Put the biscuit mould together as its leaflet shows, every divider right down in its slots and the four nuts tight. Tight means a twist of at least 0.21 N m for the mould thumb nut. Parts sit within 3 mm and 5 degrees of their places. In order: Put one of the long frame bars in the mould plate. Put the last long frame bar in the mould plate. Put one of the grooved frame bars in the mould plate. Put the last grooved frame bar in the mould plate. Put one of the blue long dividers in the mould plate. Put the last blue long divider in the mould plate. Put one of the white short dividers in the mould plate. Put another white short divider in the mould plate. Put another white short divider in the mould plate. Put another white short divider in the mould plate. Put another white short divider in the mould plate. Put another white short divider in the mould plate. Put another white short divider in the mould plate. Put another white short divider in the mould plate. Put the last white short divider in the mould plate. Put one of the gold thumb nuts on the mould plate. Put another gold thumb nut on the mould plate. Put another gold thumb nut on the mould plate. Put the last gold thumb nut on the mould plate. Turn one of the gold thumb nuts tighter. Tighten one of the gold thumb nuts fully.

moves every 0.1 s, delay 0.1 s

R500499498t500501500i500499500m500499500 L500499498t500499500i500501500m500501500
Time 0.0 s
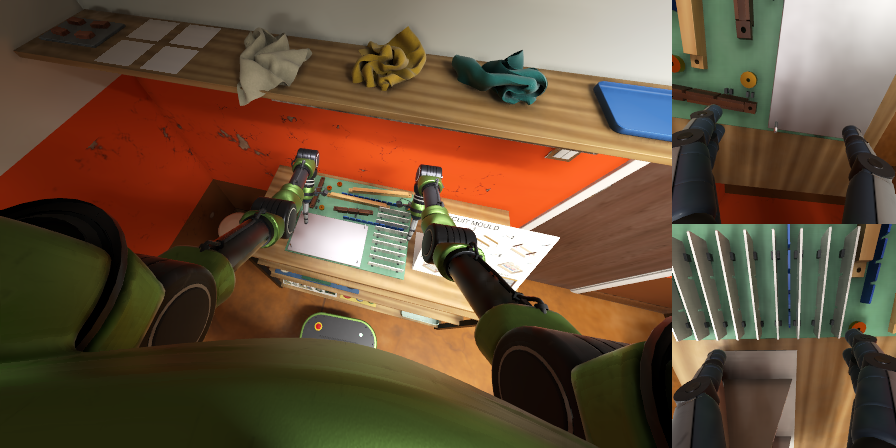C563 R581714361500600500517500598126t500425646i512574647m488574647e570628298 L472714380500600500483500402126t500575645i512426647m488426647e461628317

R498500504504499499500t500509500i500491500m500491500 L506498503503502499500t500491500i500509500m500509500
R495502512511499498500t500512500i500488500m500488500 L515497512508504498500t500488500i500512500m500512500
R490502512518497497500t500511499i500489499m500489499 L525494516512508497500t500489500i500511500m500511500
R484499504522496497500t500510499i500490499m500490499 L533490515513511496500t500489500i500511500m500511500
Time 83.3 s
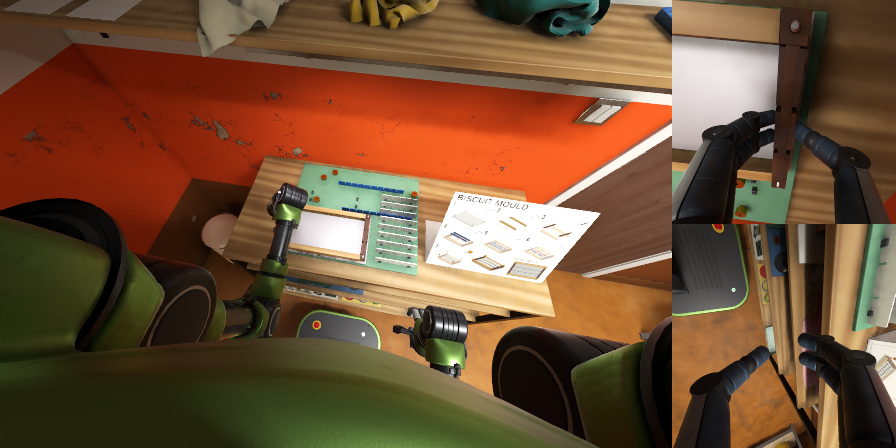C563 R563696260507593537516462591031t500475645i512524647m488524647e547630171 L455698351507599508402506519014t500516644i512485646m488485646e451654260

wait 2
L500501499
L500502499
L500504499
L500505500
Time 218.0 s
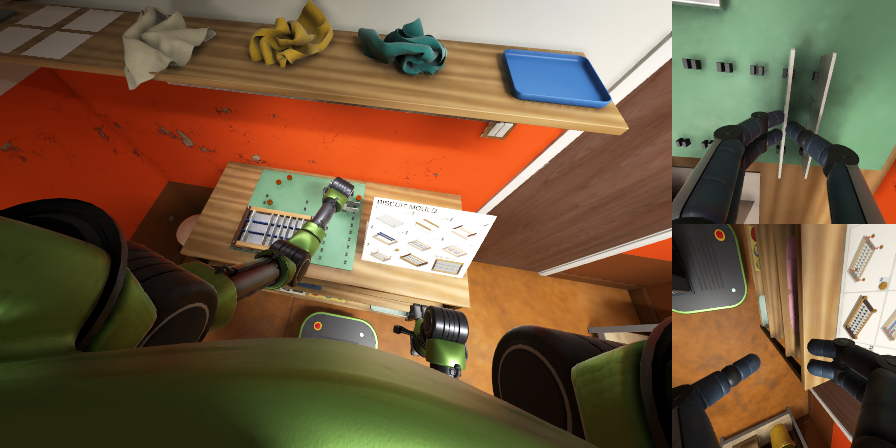C563 R563695260507593537517462591045t500468630i512531630m488530630e546630171 L509721385500600500518500598000t500510646i512492647m488492647e469644293

L481456493499491500500t500491496m500507497
L463464487499481500500
L445477482498473500500
L432489479498466500500
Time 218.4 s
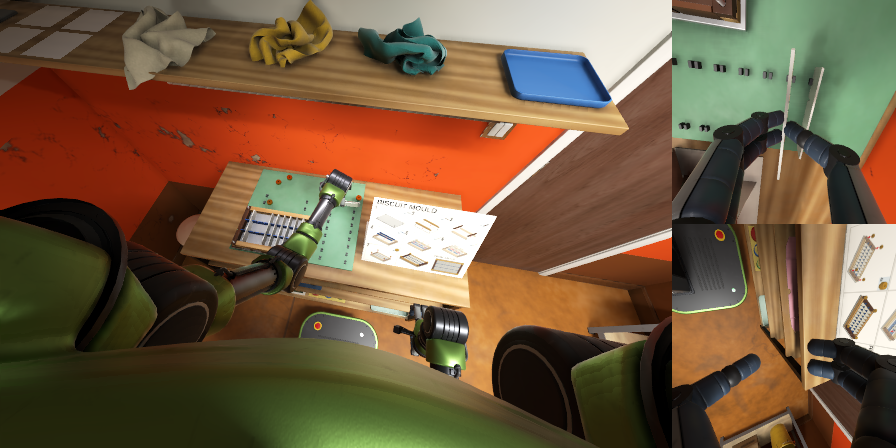C563 R563695260507593537517462591045t500468630i512531630m488530630e546629171 L505708384500600500511500599000t500508644i512493647m488493646e466646289

L427495477498464500500
L424499477498462500500
L424500476498462500500
L424500476497462500500
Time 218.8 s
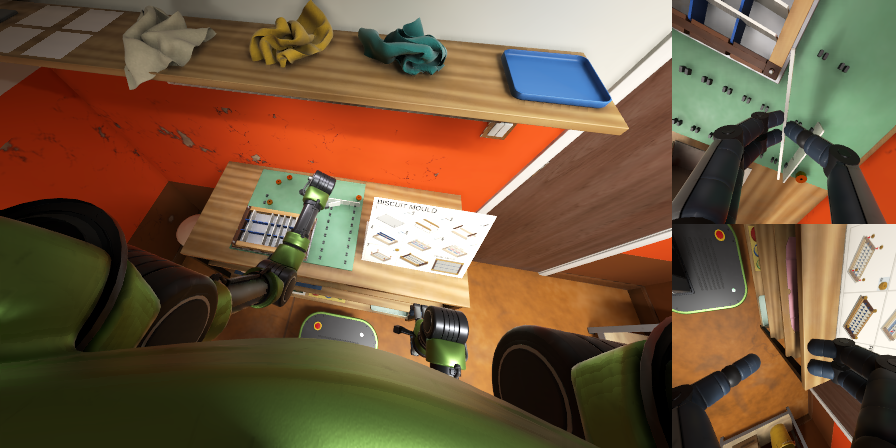C563 R564695260507593537517462591045t500468630i512531630m488530630e546630171 L484705378502600498475502597000t500508644i512493647m488493646e459650280

L424500476497462500500
L424500476498462500500
L423501476498462500500
L423501476498462499500
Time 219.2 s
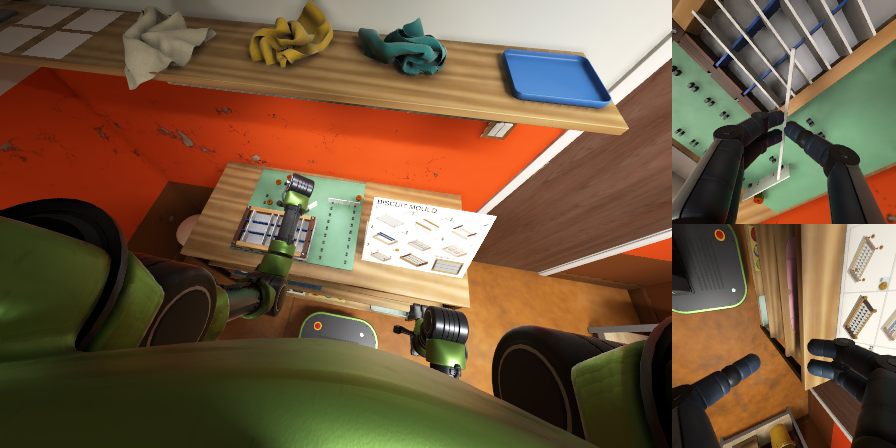C563 R564695260507593537517462591045t500468630i512531630m488530630e546630171 L461705371504600497439505579000t500508644i512493647m488493646e454652274

L424500476498462499500
L425501476498462499500
L429502477499464499500
L434506479499467499500
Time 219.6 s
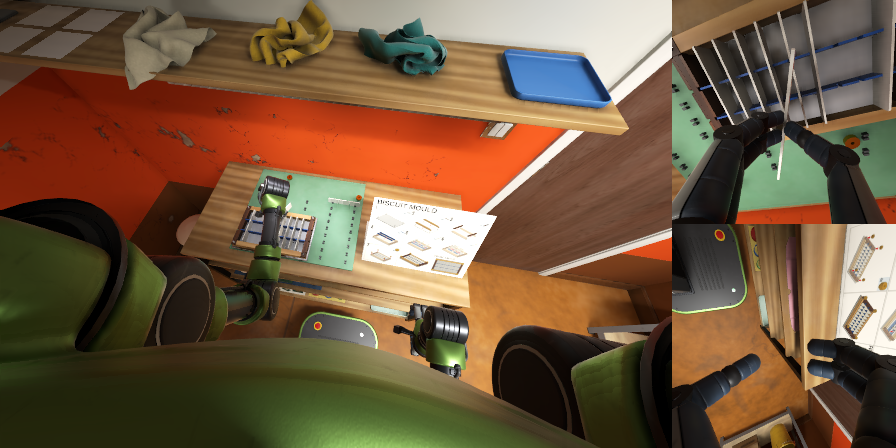C563 R564695260507593537517462591045t500468630i512531630m488530630e546630171 L438706364507600497413507549000t500508644i512493647m488493646e450653270

L448511483499474500500
L466517489499483500500
L483517494
L493513498
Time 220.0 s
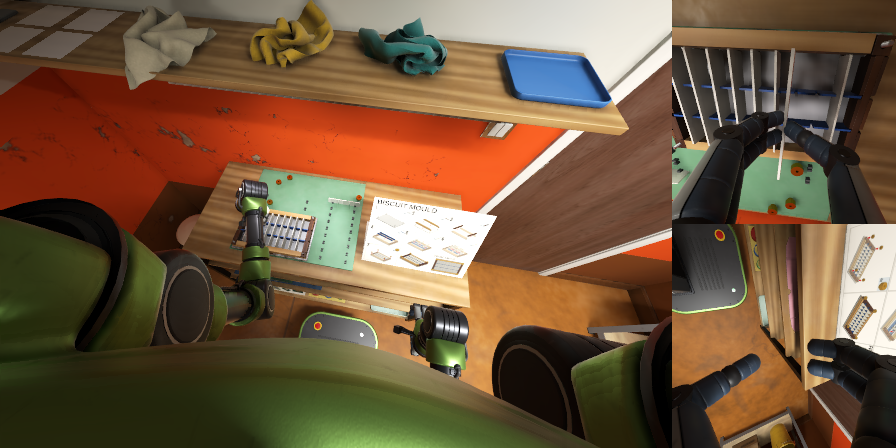C563 R564695260507593537517462591045t500468630i512531630m488530630e546630171 L421709358509600498403509521000t500508644i512493647m488493646e447653270

hold
hold
hold
hold
